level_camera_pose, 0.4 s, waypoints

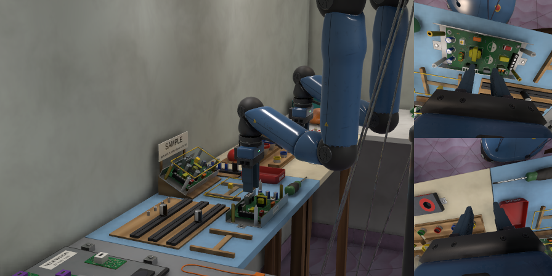R 323 531 2061, 0 100 0, -42 0 -91, 45. L 123 570 1705, 1 100 0, -42 1 -91, 36. Base. Camera 650, 0 24 97, 100 1 0
R581633765500600500458500409045 L531643676501600500458501409036 B500500500

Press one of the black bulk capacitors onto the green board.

L499642653500600499457500410036
